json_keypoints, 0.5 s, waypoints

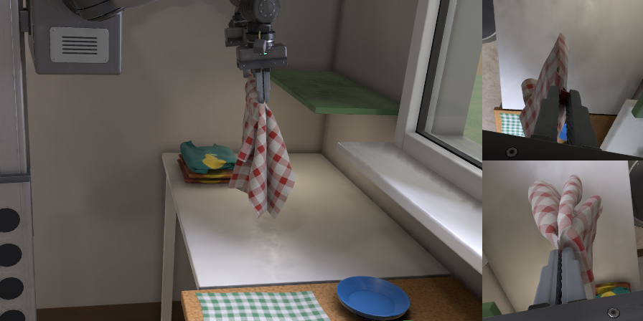R 462 -198 1104, 13 -3 -99, -97 21 -13, 2. L 500 -17 1127, 9 -19 -98, 97 -21 13, 10. Base. Camera -91 -1375 1386, 38 87 -32, 93 -37 8
{"right": {"points": [446.0, -194.5, 1222.7, 472.4, -200.6, 1105.3, 450.9, -195.9, 1102.3]}, "left": {"points": [489.1, 6.1, 1244.0, 514.5, -20.4, 1128.8, 485.7, -14.0, 1124.8]}, "base": [0.0, 0.0, 0.000]}

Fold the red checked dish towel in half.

{"right": {"points": [429.6, -265.2, 1189.4, 455.2, -271.7, 1071.9, 435.5, -267.0, 1069.1]}, "left": {"points": [479.1, -57.8, 1219.8, 499.5, -93.0, 1106.2, 475.4, -87.0, 1102.8]}, "base": [0.0, 0.0, -0.001]}
